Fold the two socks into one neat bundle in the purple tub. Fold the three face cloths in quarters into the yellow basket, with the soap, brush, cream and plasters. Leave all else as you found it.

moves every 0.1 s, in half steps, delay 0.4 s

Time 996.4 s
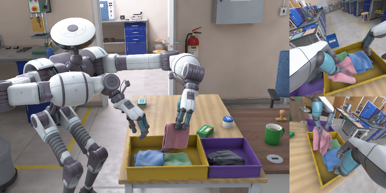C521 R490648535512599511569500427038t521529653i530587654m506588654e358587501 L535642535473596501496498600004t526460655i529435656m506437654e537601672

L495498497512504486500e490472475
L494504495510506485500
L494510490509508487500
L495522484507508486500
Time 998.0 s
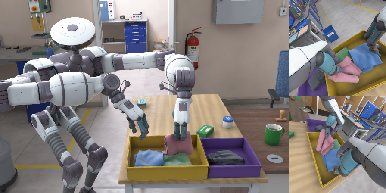C521 R490648535512599511569500427038t521529653i530587654m506588654e358587501 L533649523496598518502482598004t526460655i529435655m506437654e530595652

hold
hold
hold
L500500500500502500500
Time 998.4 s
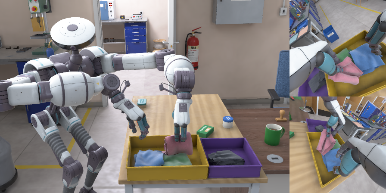C521 R490648535512599511569500427038t521529653i530587654m506588654e358587501 L533649522498598517503483598004t526460655i529435655m506437654e529595651

L500500500500506500500
L500500500501510498500
L500500500500512496500
L501500498500514496500
L501500498500516496500
L500500496500518496500
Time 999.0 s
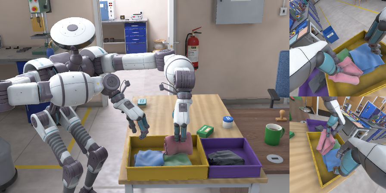C521 R490648535512599511569500427038t521529653i530587654m506588654e358587501 L533649522499599517507483598004t526460655i529435655m506437654e529596651

L500502496500518496500
L498502495500516496500e495496493
L498502495500516496500
L498500490498516495500
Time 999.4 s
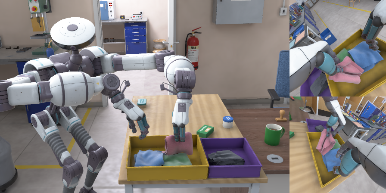C521 R490648535512599511569500427038t521529653i530587654m506588654e358587501 L534649521505599516518483597004t526460655i529435655m506437653e529597649

L499506488497514496500
L499510484495512497500
L499514479494512499500
L498516477494512499500
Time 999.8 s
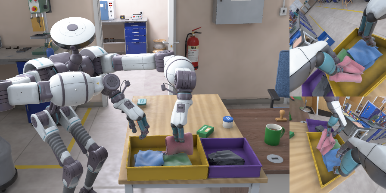C521 R490648535512599511569500427038t521529653i530587654m506588654e358587501 L534649520509598515526483595004t527460655i529435655m506437653e528597647

L500516478496510498500
L500516482496508498500
L498510486
L499504493498504499500
